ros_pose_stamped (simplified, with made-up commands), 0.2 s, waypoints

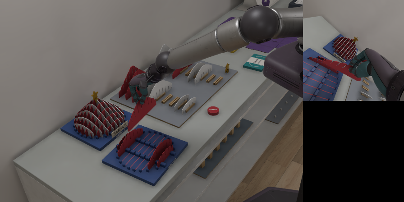R 393 534 194, 10 -2 -100, 90 43 8, 0, tips 15 39 125, 24 52 126, 6 53 126, -10 41 61, -22 40 55. Base. Camera -657 1033 997, 73 -38 -57, -51 -86 -7
pose: {position: {x: 0.3935, y: 0.5342, z: 0.1935}, orientation: {x: 0.535, y: 0.843, z: 0.019, w: 0.046}}
gripper: {position: 0.0000}
thumb: {thumb_x: 0.0150, thumb_y: 0.0389, thumb_z: 0.1247}
index: {index_x: 0.0240, index_y: 0.0520, index_z: 0.1257}
middle: {middle_x: 0.0059, middle_y: 0.0527, middle_z: 0.1260}
ring: {ring_x: -0.0102, ring_y: 0.0409, ring_z: 0.0609}
little: {little_x: -0.0218, little_y: 0.0404, little_z: 0.0550}
base: {forward: 0.0000, left: 0.0000, turn_left: 0.000}

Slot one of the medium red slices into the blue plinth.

pose: {position: {x: 0.3626, y: 0.5776, z: 0.1679}, orientation: {x: 0.531, y: 0.846, z: 0.016, w: 0.049}}
thumb: {thumb_x: 0.0159, thumb_y: 0.0452, thumb_z: 0.1229}
index: {index_x: 0.0232, index_y: 0.0487, index_z: 0.1246}
middle: {middle_x: 0.0057, middle_y: 0.0498, middle_z: 0.1247}
ring: {ring_x: -0.0105, ring_y: 0.0403, ring_z: 0.0613}
little: {little_x: -0.0214, little_y: 0.0404, little_z: 0.0550}
base: {forward: -0.0001, left: 0.0000, turn_left: 0.000}
